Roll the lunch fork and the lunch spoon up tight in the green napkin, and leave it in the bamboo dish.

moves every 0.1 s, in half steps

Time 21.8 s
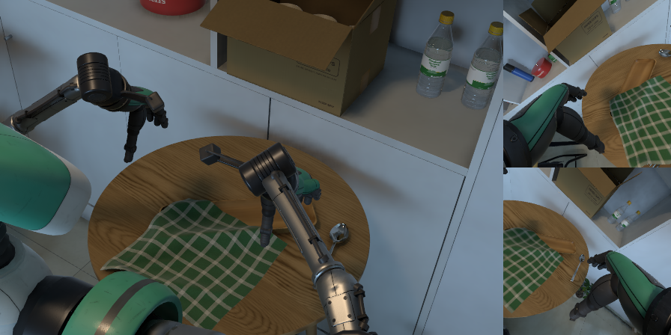C541 R514702455499600500544500590096t515488623i521606624m504606625r487607622l472604602e528659351 L451702505499600500457500410096t515512623i521394624m504394625r487393622l472396602e373705493

hold
B503500500
B509500500
B518500500
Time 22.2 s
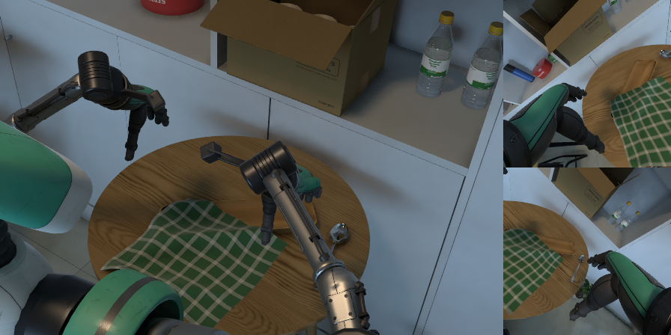C541 R515702456500600500544500590096t515488623i521606624m504606625r487607622l472604602e528659352 L452702507499600501457500410096t515512623i521394624m504394625r487393622l472396602e374705495

B525500500
B531500500
L502502504 B533500500
B533500500
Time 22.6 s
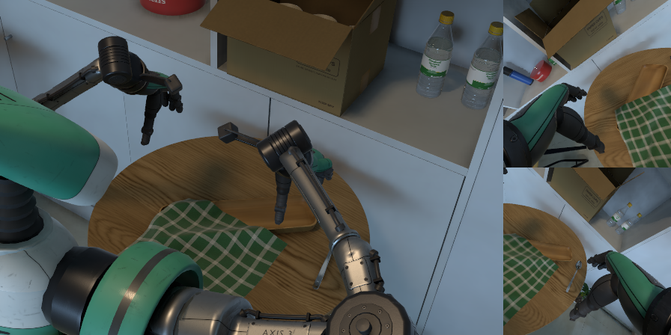C541 R520703468499600500544500590096t515488623i521606624m504606625r487607622l472604602e534659363 L457703518499600500457500410096t515512623i521394624m504394625r487393622l472396602e380705506

B530500500
B524500500
B516500500
R497496494 B508500500
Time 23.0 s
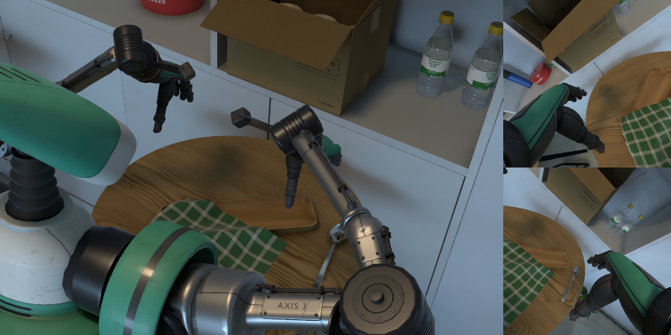C541 R525703478499600500544501590096t515488623i521606624m504606625r487607622l472604602e538658373 L462703528499600500457499410096t515512623i521394624m504394625r487393622l472396602e384705515

hold
hold
hold
hold
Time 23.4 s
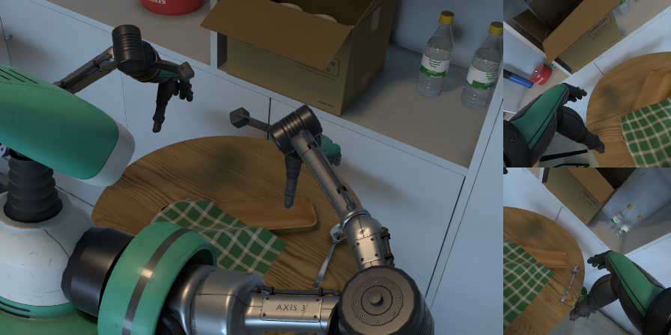C541 R525702477499600500544500590096t515488623i521606624m504606625r487607622l472604602e539658373 L462702528499600500457500410096t515512623i521394624m504394625r487393622l472396602e384705516

hold
hold
hold
hold
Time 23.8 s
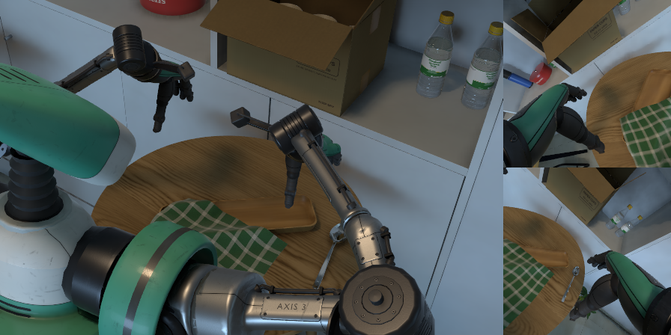C541 R525702477499600500544500590096t515488623i521606624m504606625r487607622l472604602e539658373 L462702528499600500457500410096t515512623i521394624m504394625r487393622l472396602e384705516

Rt500497499i500504498m500501499
Rt499490495i500512494m500508496r500504498l500502499
Rt500482489i500519488m500514491r500508495l499507495
Rt500481486i500520486m500515489r500517488l499513490
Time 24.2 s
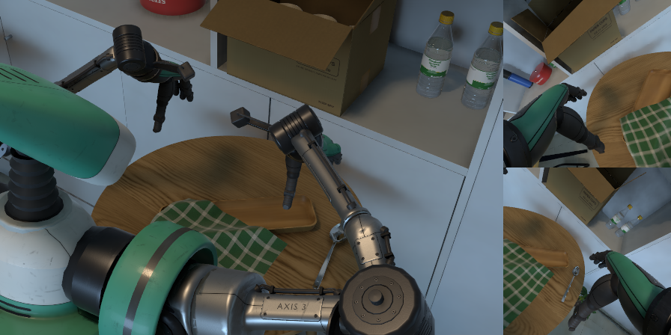C541 R525702477499600500544500590096t515474615i521620617m504617619r487613618l471608600e539658373 L462703528499600500457500410096t515512623i521394624m504394625r487393622l472396602e384705516

Rt501486488i500514487m500515488r500519486l499514488
Rt501493493m500511491r500513490l498514486
Rt500497497r500507494
hold
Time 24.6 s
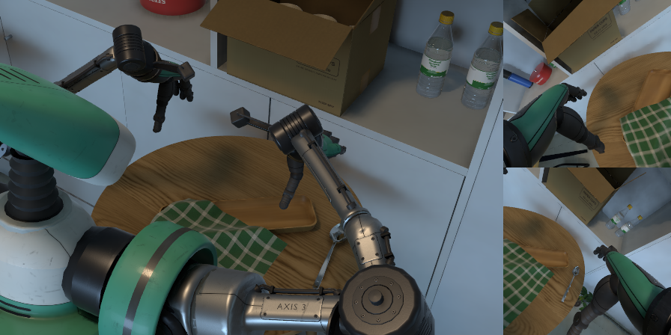C541 R525702477499600500544500590096t515464606i521630607m504630608r487630605l469624585e539658373 L462703528499600500457500410096t515512623i521394624m504394625r487393622l472396602e384705516

R499502501t500501501i500498501m500499501r500500501l500500499 L500502497500502500500
R498518517500494500500t500503502r500499501 L495518482500514500500e473502503
R499538537500486500500t500501501l501498502 L491540462500530500500e444500505
R498558555500480500500t500502502r500497502 L488560448500544500500e422502502
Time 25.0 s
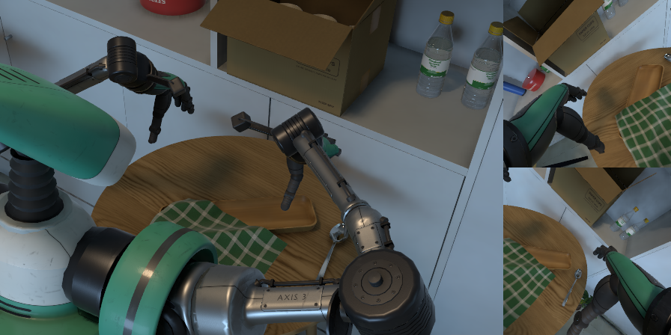C541 R525708483500600499538501592096t515465608i521628608m504629609r487629606l471620589e539656376 L461708522499600501443500418096t515512623i521394624m504394625r487393622l472396602e379705516

R497572565500476500500t500509506i500496503m500498501r500495504l500499501 L485574437500552500500e420518492
R497578568501476501500t500503503i500498503m500496504r500496503 L483580430499556499500e426536483
R497578568503476500500t500502503i500498503r500496504l500498502 L484582428499558499500
R497578568503474500500t500501502i500497503m500496504r500496504 L484582431499560499500
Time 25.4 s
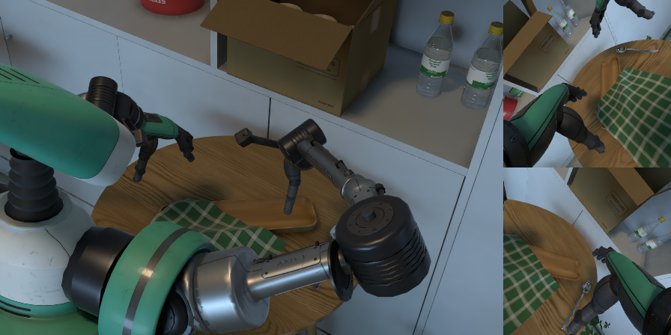C541 R524725497500600499521501598096t515470612i521625611m504625613r487624611l471617592e539650393 L458725508500600501415500448096t515512623i521394624m504394625r487393622l472396602e363711513

R497580568504474501500i500495504m500495504r500496504l501498502 L484582431499560499500
R499582567504476501500t500503501i500494504m500495504r500496503 L484584431499558499500
R498582564503476500500t500503501i500495503m500496503 L485584434499558499500
R498582561503474500500i500497502 L486588438500558500500
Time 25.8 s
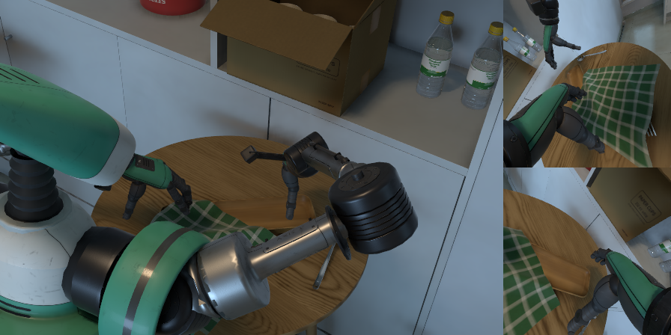C541 R524743511500600499502501600096t515474614i521619616m504619617r487619614l472616594e539653412 L455743493500600501401500489096t515512623i521394624m504394625r487393622l472396602e352718507

R500584557503476500500t500501501 L488588442500558500500
R500574544503480500500 L491576456499548499500
R501558528503484500500 L495560471499536499500
R502532513t500501501i500501500 L495536485500520500500
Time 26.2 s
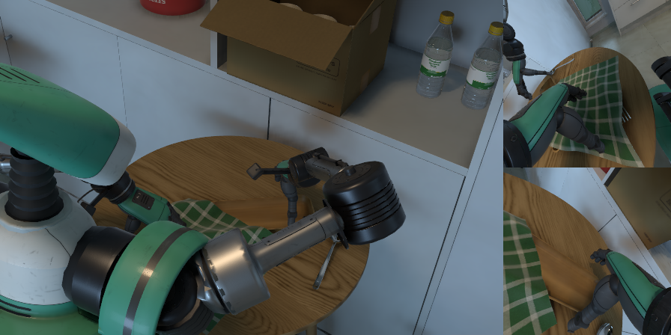C541 R524757519500600499488501599096t515475615i521618616m504619618r487619614l472616594e539663424 L453758485500600500402500521096t515512623i521394624m504394625r487393622l472396602e348722503

R502510504503498500500t500504502i500496502m500497501 L497512494500508500500
Rt499500500i500499500m500499500
Rt500499500 L500500500
Rt500499499i500502499m500501500
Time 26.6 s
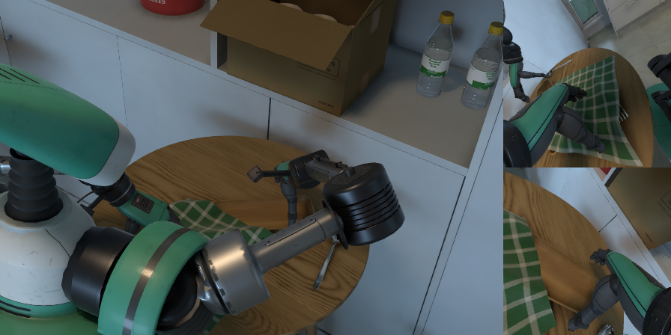C541 R524757519500600500488500599096t515476616i521617617m504618618r487619614l472616594e539664425 L453759485500600500403500523096t515512623i521394624m504394625r487393622l472396602e347722502

R500504500m500501500 L500504500
R500510500 L500508500
R500512500 L500510500
R500510500 L500510500
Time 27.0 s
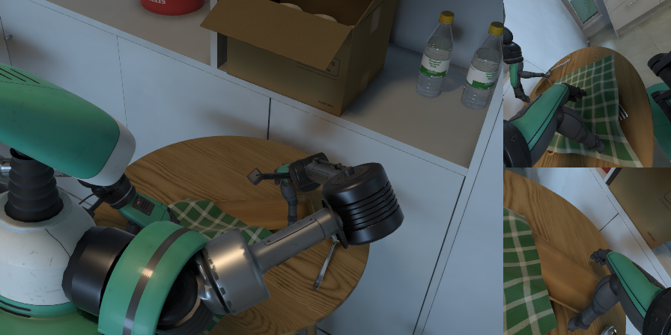C541 R524760519500600500488500599096t515476616i521618616m504618618r487619614l472616594e539665426 L453761485500600500403500523096t515512623i521394624m504394625r487393622l472396602e347722502

R501510499 L500510500
R501510499 L500512500
R500510500 L500512500
R500510500 L500512500
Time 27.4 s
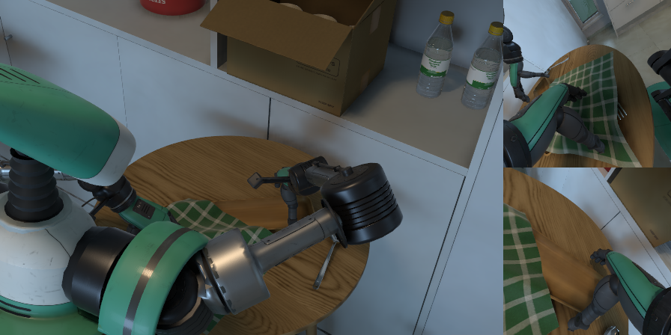C541 R524762519500600500488500599096t515476616i521618617m504618618r487619614l472616594e539666427 L453763485500600500403500523096t515512623i521394624m504394625r487393622l472396602e347723501

R499512499 L500510500
R499512499 L499510499
R500510500 L499510499
R501510499 L500512500
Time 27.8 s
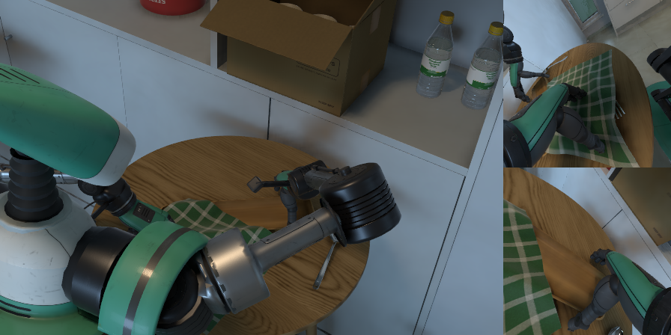C541 R524764519500600500488500599096t515476616i521618617m504618618r487619614l472616594e539667428 L453766485500600500403500523096t515512623i521394624m504394625r487393622l472396602e347724501

R500510500 L500510500
R499512499 L500510500
R500496500 L500498500
hold
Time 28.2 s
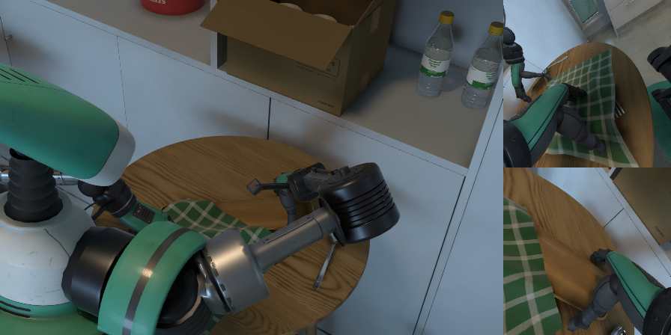C541 R524765519500600500488500599096t515476616i521618617m504618618r487619614l472616594e539667428 L453766485501600500403501523096t515513623i521394624m504394625r487393622l472396602e346724500

hold
hold
hold
hold
R500466500 L500500500
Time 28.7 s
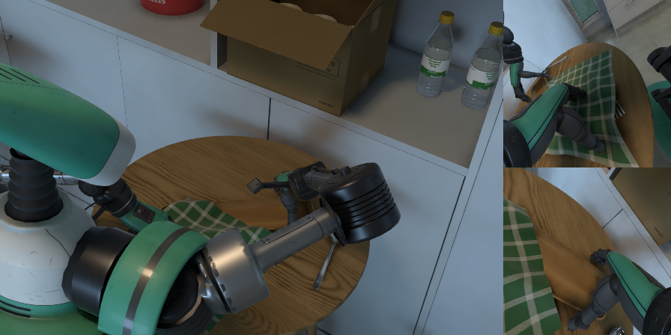C541 R524765519500600500488500599096t515476616i521618617m504618618r487619615l472616594e539667428 L453766485501600500403501523096t515513623i521394624m504393625r487393622l472396602e347724500

R500434497
R498428490500502500500
R496440478
R494444456500504500500
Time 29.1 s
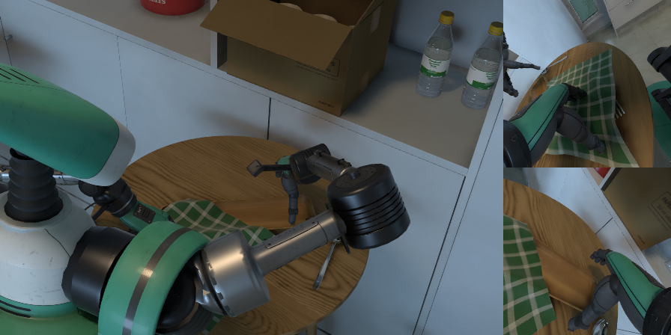C541 R524750516500600501489499599096t515476616i521618617m504618618r487619615l472616594e540661421 L453766485501600500403501523096t515513623i521394624m504393625r487393622l472396602e347724500

R490444437500508500500
R487450423499508501500
R488458418497508500500
R489472430497506500500
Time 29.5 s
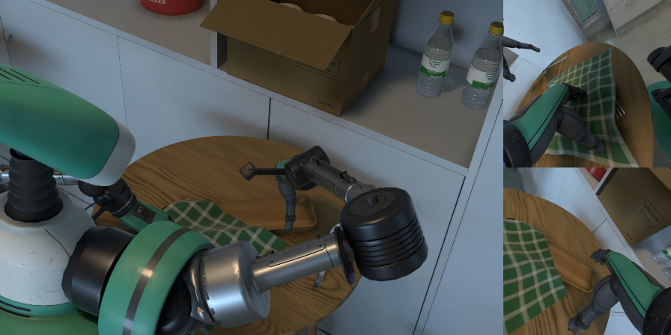C541 R521740500500600501495499600096t515476616i521618617m504618618r487619615l472616594e542656403 L453766485501600500403501523096t515513623i521394624m504393625r487393622l472396602e347724500

R491482448
R495492471497502500500
hold
hold
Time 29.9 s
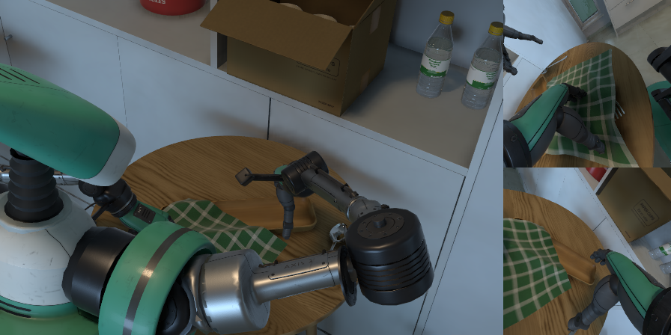C541 R520738495500600500496500600096t515476616i521618617m504618618r487619615l472616594e542657395 L453766485501600500403501523096t515513623i521394624m504393625r487393622l472396602e347724500

hold
R503498500
R513496498501502499500
R531492496503506497500
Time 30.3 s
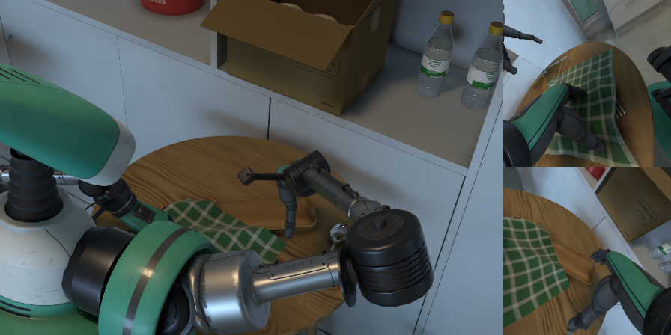C541 R521738495500600500497500600096t515476616i521618617m504618618r487619615l472616594e542657395 L453766485501600500403501523096t515513623i521394624m504393625r487393622l472396602e347724500

R552486491504510496500
R570482486505514494500 Lm500501500
R586482481504518493500
R595484473504522493500
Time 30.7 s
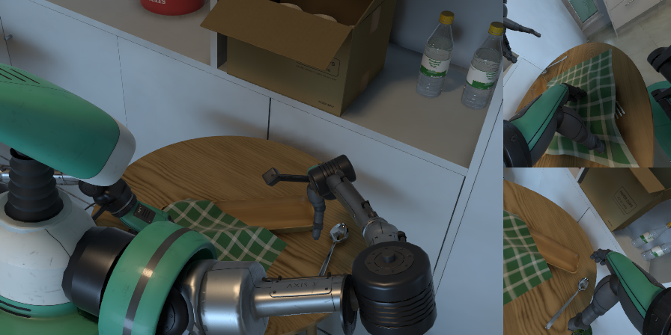C541 R538734491505600504509496600096t515476616i521618617m504618618r487619615l472616594e543662386 L453766485501600500403501523096t515512623i521394624m504394625r487393622l472396602e347724500

R596488469505522494500e500546443
R592496465506522497500
R583506465503520500500
R568520470502518504500e500588470
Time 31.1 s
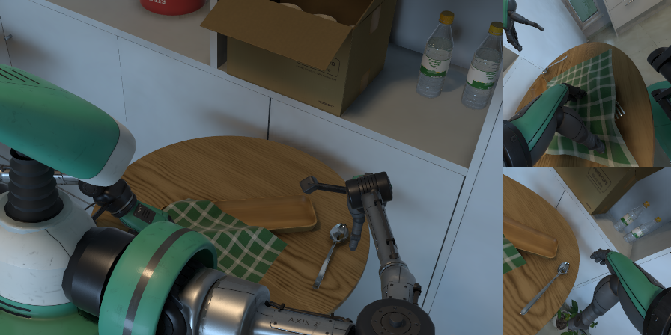C541 R555734485507600506523492597096t515476616i521618617m504618618r487619615l472616594e544677374 L453766485501600500403501523096t515512623i521394624m504394625r487393622l472396602e347724501

R549532480500514506500e495592482
R525540496499506507500e496598502
R501544517499500510500
R478542539499494510500 Lm500499500
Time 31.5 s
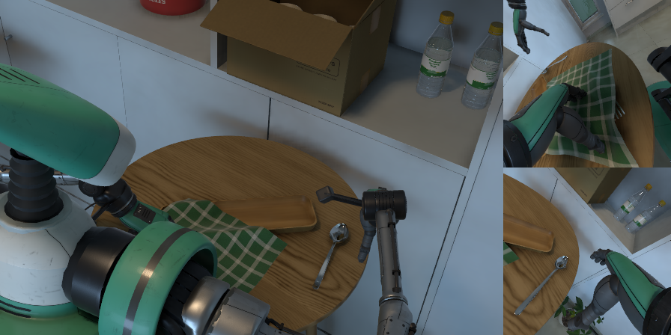C541 R560744485499600506528494596096t515476616i521618617m504618618r487619615l472616594e543697374 L453766485501600500403501523096t515512623i521394624m504394625r487393622l472396602e347724500

R458540554498486509500
R442528569497480506500
R430516577497478503500
R423504578499476501500
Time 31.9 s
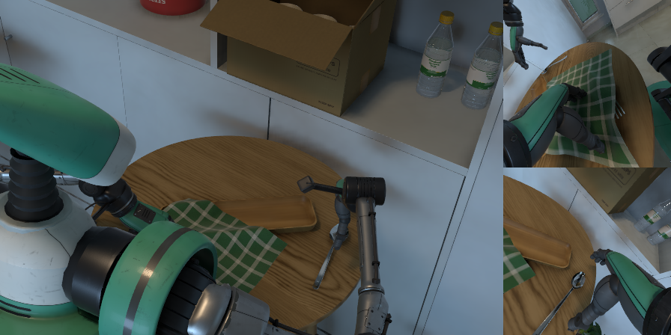C541 R546749500494600503513498599096t515476616i521618617m504618618r487619615l472616594e541715389 L453766485501600500403500523096t515512623i521394624m504393625r487393622l472396602e347724500

R420494576499474499500
R422488570498474496500e489516580
R429484560500476494500
R441482546501480493500
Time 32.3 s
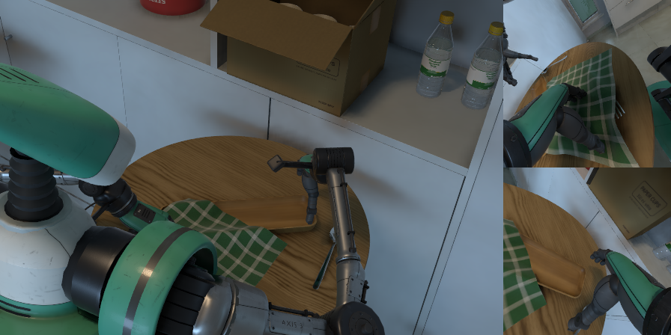C541 R530747515497600501494499600096t515476616i521618617m504618618r487619615l472616594e538720407 L453766485501600500403500523096t515512623i521394624m504393625r487393622l472396602e347724500

R452484535500486494500
R467488524501490496500
R484492512
R494496503500498500500
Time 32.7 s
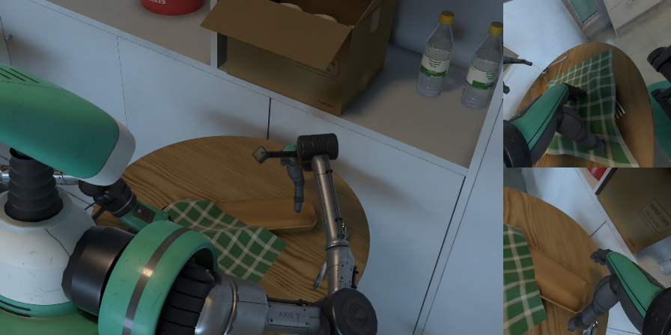C541 R524744519500600501488499599096t515476616i521618617m504618618r487619615l472616594e536720414 L453766485501600500403501523096t515512623i521394624m504393625r487393622l472396602e347724500

Lm500501500
R500500500
hold
R500508500
R499536501
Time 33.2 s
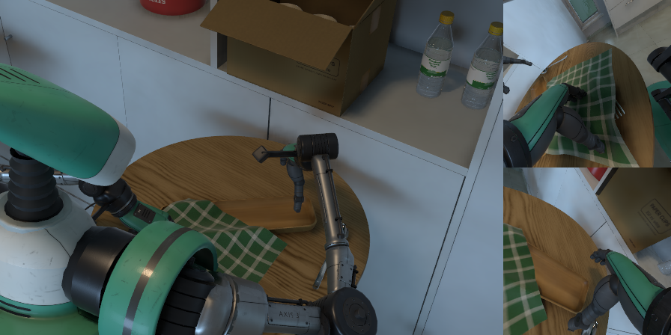C541 R524745519500600500488500599096t515476616i521618617m504618618r487619615l472616594e536720414 L453766485501600500403501523096t515512623i521394624m504394625r487393622l472396602e347724500

R500562503
R500574503
R500570503t500502502i500497502m500496503r500496503l500496503
R499558501t500504503i500496503
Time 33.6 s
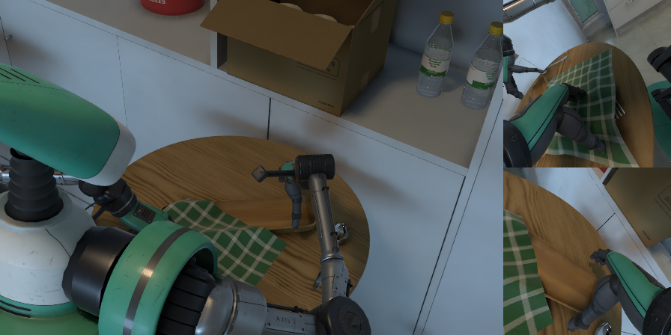C541 R524759520500600500488500599096t515476616i521617617m504617619r487618615l472614595e534725413 L453766485501600500403501523096t515512623i521394624m504394625r487393622l472396602e347724500

R500540500501500499500t500507505i500493505m500493505r500493504l500494505 Lm500500501
R500520500t500510506i500490506r500493503l500495504
Ri500488506m500492504r500491504l500492506 L500502500
Rt500509503i500486503m500489502r500488503l500490506 L500504500
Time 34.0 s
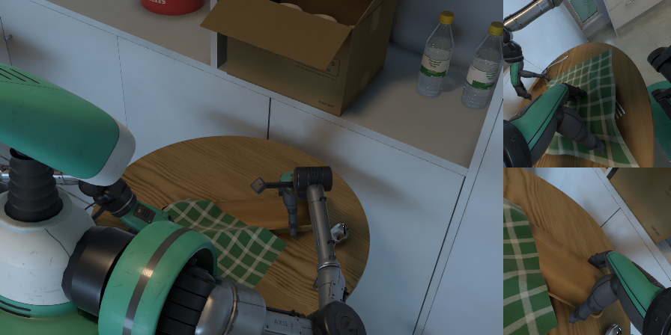C541 R524765520500600501487499599096t515485622i521609623m504611623r488610619l472608600e533727412 L453766485501600500403501523096t515512623i521394624m504394626r487393622l472396602e347724500

Rt500511502m500487501r500490501l500491505
Rt500506502i500502500m500501500r500497500l500498501 Lm500499500
Rt500513503i500500501m500504500
Rt500520504i500492503m500501500
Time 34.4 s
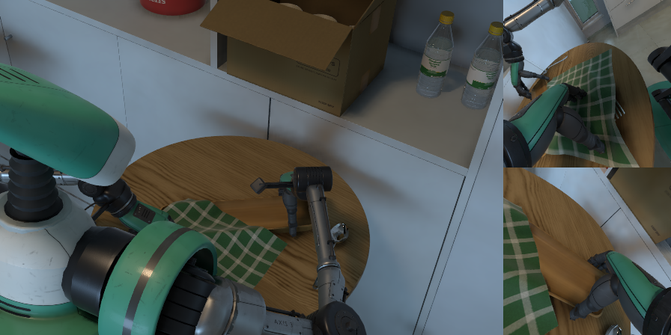C541 R524765520500600501487499599096t515489623i521605624m504604625r488603621l472600604e533727412 L453766485501600500403501523096t515512623i521394624m504393626r487393622l472396602e346724500

Ri500488503m500497500r500497501
R505500510500502500500t501522504i500484504m500493501r500495501l500498501
R509500522500504500500l500497502 Lm500500499
R516500536500506500500i499485503
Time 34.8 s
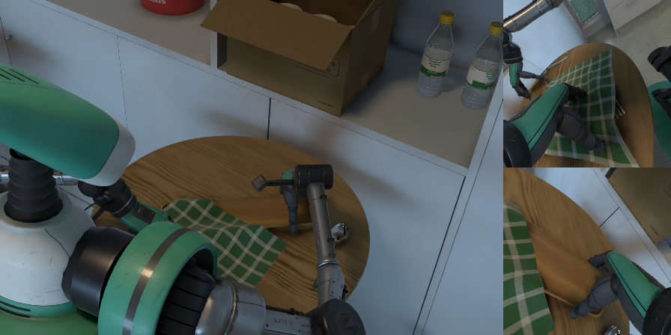C541 R525765521500600501488499599096t515490624i521604625m504602625r488602621l472600605e532727414 L453766485501600500403501523096t515512623i521394624m504393625r487393622l472396602e346724500

R522500547500510500500t501523504i499486503
R525500550500512500500
R523500549500514500500 Lm500500501
R522500544501516499500
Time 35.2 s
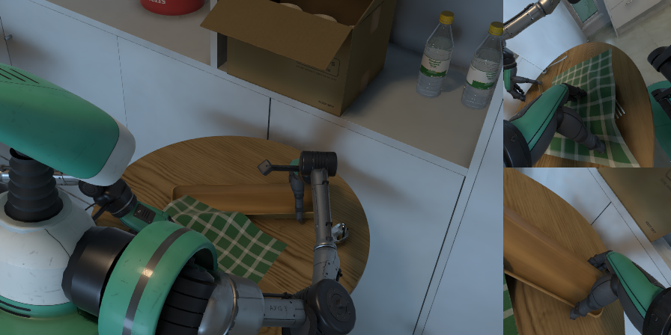C541 R530765532500600500497500600096t515490624i521603625m504601626r487602621l472598606e529725424 L453767485501600500403501523096t515512623i521394624m504393625r487393622l472396602e347724500

R522500542503516500500 Lm500501501
R520500537503518500500
R520500535501518499500
R517500532500518500500
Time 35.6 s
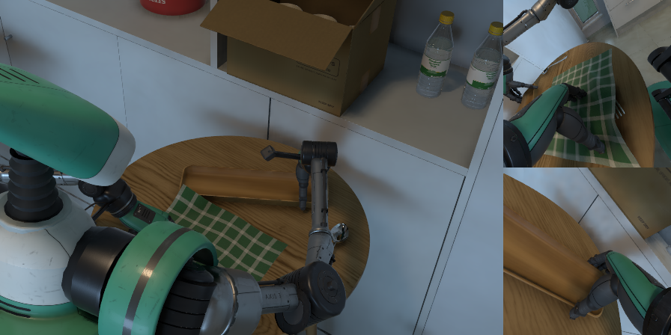C541 R534765540500600500510500600096t516490624i521603625m504601626r487602622l472598606e526724432 L453766485501600500403501523096t515512623i521394624m504393625r487393622l472396602e347724500

R514500529500518500500
R512500525501520499500
R512500522501520499500t499523504m500497500
R511500518501520499500
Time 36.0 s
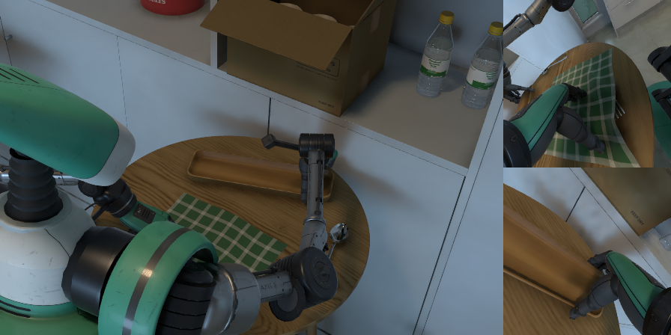C541 R537765546500600500524500597096t515490624i521603625m504601626r487602622l472598606e523722438 L453766485501600500403501523096t515512623i521394624m504393625r487393622l472396602e346724500

R506500514501522499500
R505500510501522501500
R500502506501522501500
R499502501500520500500
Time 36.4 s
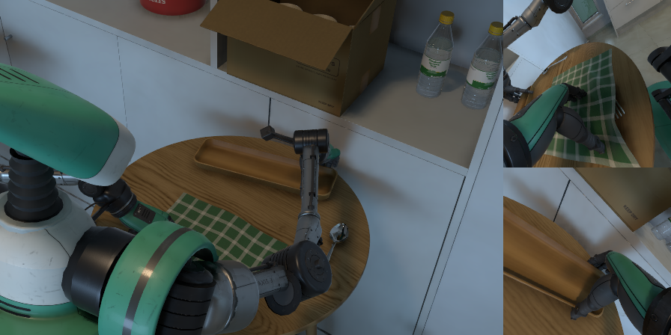C541 R538765548500600501539499592096t513490623i521603625m504601625r487602621l472598606e521722440 L453766485501600500403501523096t515512623i521394624m504393625r487393622l472396602e346724500

R497502497500514497500
R497500497501508499500t503523504r500495501
R500500497500504500500
R500502500t504523504 Lm500501501
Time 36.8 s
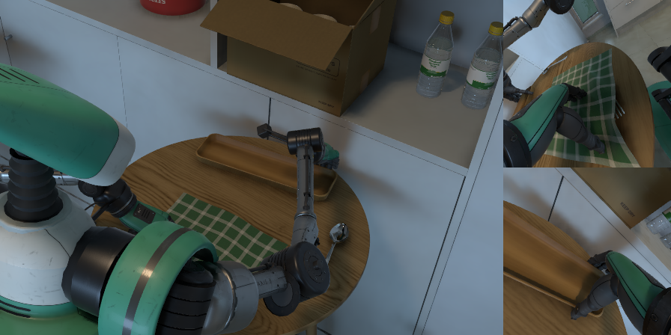C541 R538765547500600501545499589096t514490624i521603625m504602625r487602621l472598606e520722440 L453766485501600500403501523096t515512623i521394624m504393625r487393622l472396602e346724500

Re506496500
hold
hold
Rt503520504i499488503 L500498500m500501500
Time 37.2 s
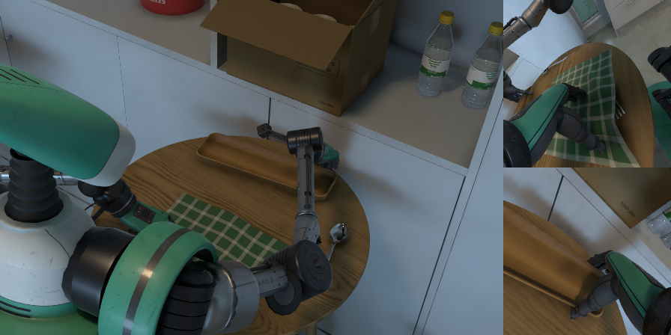C541 R538765548500600500545500589096t514490624i521603625m504602625r487602621l472598606e521722440 L453766485501600500403501523096t515512623i521394624m504394626r487393622l472396602e346724500

Rt501509502i500495501m500498500r500498501 L499492499
Rt499500500i500499500m500501500r500501500 L500488500
R500494500t500499500i500501500l500501500 L500484503
R500464500t500499500i500502500m500502500r500502500l500502499 L505474510m500499500
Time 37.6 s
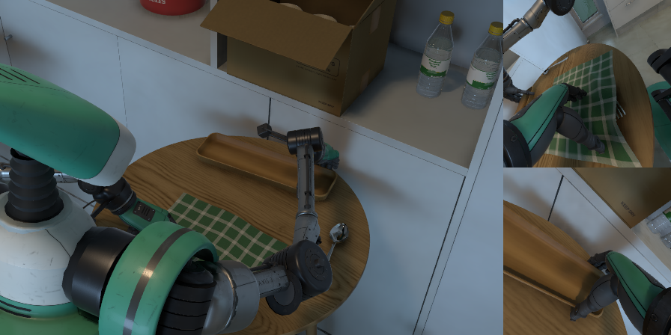C541 R538765548500600500545500589096t514488623i521604625m504602625r487603622l472598606e521722440 L453765485501600500403501523096t515512623i521394624m504394626r487393622l472396602e347724501

R498432496500498500500m500502500r500502500 L509468519t500497501i500502501m500502500r500503500l500502501
R491434481501484499500t500498499i500502499m500504500r500504500l500504498 L514472529500504500500m500501500r500504500
R480458465500466500500t501502501i500499500m501500500r500499500l500504498 L517480535500508500500t500491502i500504501m500502500r500505500l500503502
R469478445500452500500t501504501i500498500m500498500r500499500 L523488546500512500500t500497501i500506501m500503500
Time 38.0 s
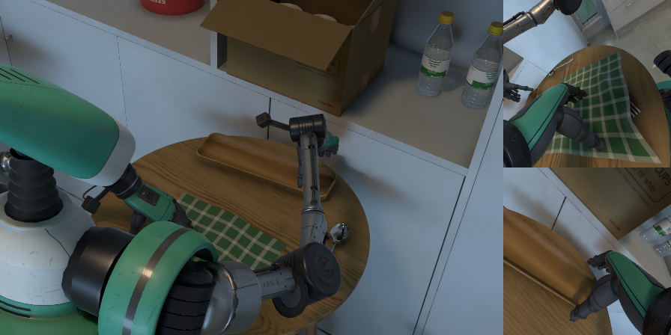C541 R535753544501600501534499594096t514488623i521602625m504605625r487606622l472601604e525720437 L455759491501600500403501525096t515508624i521397625m504396626r488397622l472398603e350722504

R460486431500442500500t501512503i500495501m500494500r500490500l500496502 L526492557500516500500t500494500i500508500m500507500r500507500l500505503
R454494423500438500500t500508501i500500499m500496500r500496500l500496502 L528494561500518500500t500491500i500510500m500511500r500511500l500508504
R454500423499438501500t500508500i500499499m500494500r500494500l500495502 L529498562500516500500t500490500i500510500m500511500r500512500l501509504
R454506423497438500500t500509499i500497498m500490500r500492500l500493503 L529502562500516500500t500491500i500510500m500511500r500511500l501510503
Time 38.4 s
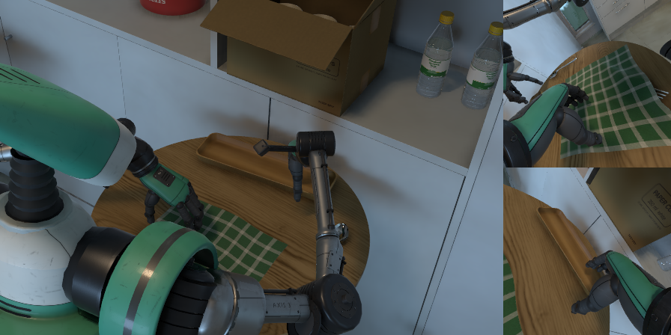C541 R526751528501600502491499600083t515499625i520594627m504599625r487599622l472597606e532723422 L461758504500600500407500537074t515498625i521410626m504407626r488409622l472406608e358721507

R454510423497436500500t500510500m500488500r500488500l500499501 L528502561500516500500t500490500i500505500m500512500r500506500l500510502
R454514423499436501500t500512500i501498498m500488500r500488500l500497502 L528504561500516500500t500490500i500504500m500510500r500505500l500506500
R456520424499438501500t500505500i501495499m500488500r500489500l501492502 L528508561501516499500t500498500i500504500m500505500r500505500l500504500
R459530427499438501500t500503500i500489500m500495500r500495500l501489502 L529512560501516499500t500498500i500504500m500503500r500505500l500502500
